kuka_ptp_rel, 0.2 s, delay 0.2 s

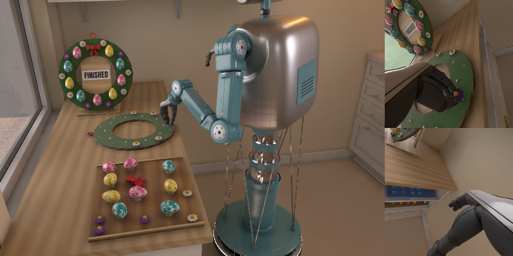R joints 29 17 -14 133 13 -115 24, 442 -203 202, 0 0 -100, 100 0 0, 96, tips 15 -12 123, 21 106 124, 4 106 125. L joints -10 16 2 136 12 -82 8, 364 263 59, 0 0 -100, -100 4 0, 10, tips 15 -35 124, 24 -61 126, 6 -59 124. Torso joints 333. Base. Camera -621 1267 719, 58 -69 -44, -77 -64 -1

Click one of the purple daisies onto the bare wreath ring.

R: PTP_REL {A1 -0.03, A2 0.03, A3 0.06, A4 0.01, A5 0.04, A6 0.03, A7 -0.02}
L: PTP_REL {A1 -0.38, A2 -0.40, A3 -0.13, A4 -0.84, A5 -0.77, A6 1.11, A7 0.43}
L: GRIP(0.0)
